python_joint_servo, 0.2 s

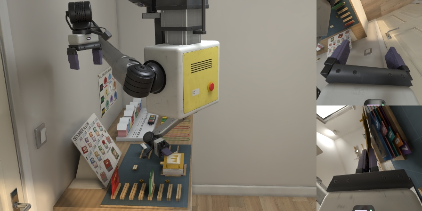R joints 35 35 -84 71 115 -102 148, 253 -205 79, -94 27 -21, 15 -23 -96, 5. L joints 113 -12 46 137 36 101 40, 140 391 671, -3 -1 -100, -1 100 -1, 94. Torso joints 652. Base. Camera -829 1178 855, 61 -74 -27, -78 -63 -3
right.servo_j([0.615, 0.604, -1.473, 1.247, 2.008, -1.786, 2.587])
right.gripper.move(0.005)
left.servo_j([1.972, -0.215, 0.796, 2.393, 0.628, 1.759, 0.702])
left.gripper.move(0.094)
torso.move(0.652)
base.move(0.000, 0.000, 0.000)

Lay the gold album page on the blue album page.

right.gripper.move(0.020)
